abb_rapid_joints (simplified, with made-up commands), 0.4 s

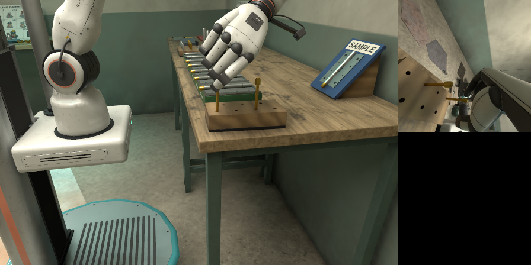R joints 12 19 94 -83 134 37, 415 -192 927, -58 21 -79, -34 -94 0, 12, tips 24 43 154, 25 90 157, 9 62 106, -14 57 93, -30 55 84. Torso joints 361. Base. Camera 286 -826 1118, 13 89 -43, 99 -16 -2
MoveAbsJ [12.1,19.0,94.3,-83.3,134.3,37.2], v10, fine, tool0;
g_MoveTo 11.9;
Set_thumb [24.3,43.0,154.2];
Set_index [24.8,90.4,156.5];
Set_middle [9.1,61.9,105.5];
Set_ring [-13.9,56.7,93.5];
Set_little [-30.2,55.3,84.5];
Set_torso [361.5];
Set_base [0.0,0.0,0.0];

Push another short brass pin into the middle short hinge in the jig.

MoveAbsJ [12.1,19.0,94.3,-83.3,134.2,37.3], v10, fine, tool0;
g_MoveTo 3.8;
Set_thumb [24.3,48.0,154.2];
Set_index [25.8,83.1,156.7];
Set_middle [9.1,62.0,105.1];
Set_ring [-14.1,56.8,93.7];
Set_little [-29.9,55.4,84.2];
Set_base [0.1,0.0,0.0];
